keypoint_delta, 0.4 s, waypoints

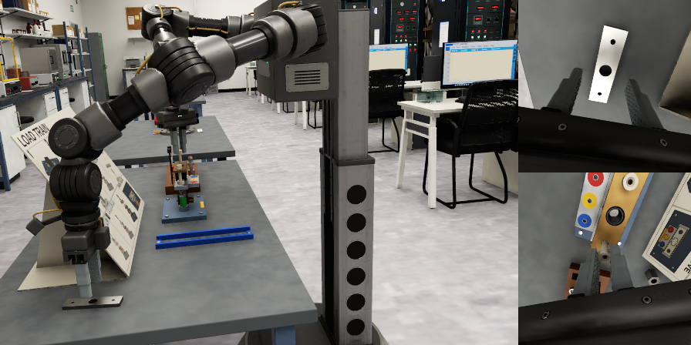R -259 295 1449, 0 100 0, -78 0 -63, 14. L -351 436 857, 0 100 -1, -3 1 100, 55. Base. Camera 1242, -1 25 97, 100 5 0

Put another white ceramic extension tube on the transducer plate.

R500528500489500491511500509 L500500500501500500500501500 B500500500
